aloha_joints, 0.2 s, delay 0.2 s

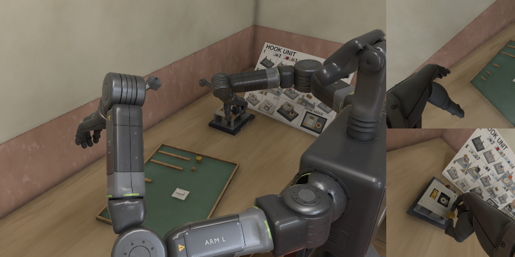R joints 91 37 -96 78 63 -109 131, 548 -321 65, -1 0 -100, -3 -100 0, 8, tips 15 31 106, 18 65 107, 7 44 63, -10 42 57, -22 41 51. L joints 88 57 -41 102 71 -106 33, 481 334 325, 0 0 -100, -100 0 0, 96, tips 15 12 123, 21 -106 124, 4 -106 125, -13 -107 122, -28 -104 102. Torso joints 287. Base. Camera -126 750 845, 53 -65 -55, -78 -63 -1
[1.537, 0.991, -0.714, 1.772, 1.237, -1.844, 0.569, 1.00, 0.015, 0.012, 0.123, 0.021, -0.106, 0.124, 0.004, -0.106, 0.125, -0.013, -0.107, 0.122, -0.028, -0.104, 0.102, 1.588, 0.640, -1.670, 1.368, 1.099, -1.895, 2.278, 0.08, 0.015, 0.031, 0.106, 0.018, 0.065, 0.107, 0.007, 0.044, 0.063, -0.010, 0.042, 0.057, -0.022, 0.041, 0.051, 0.287, 0.000, 0.000, 0.000]

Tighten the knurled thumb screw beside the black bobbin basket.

[1.535, 0.992, -0.714, 1.773, 1.238, -1.843, 0.570, 1.00, 0.015, 0.012, 0.123, 0.021, -0.106, 0.124, 0.004, -0.106, 0.125, -0.013, -0.107, 0.122, -0.028, -0.104, 0.102, 1.650, 0.734, -1.764, 1.542, 1.040, -1.721, 2.069, 0.09, 0.015, 0.031, 0.106, 0.019, 0.065, 0.107, 0.007, 0.043, 0.064, -0.009, 0.041, 0.056, -0.021, 0.041, 0.051, 0.288, 0.000, 0.000, 0.000]
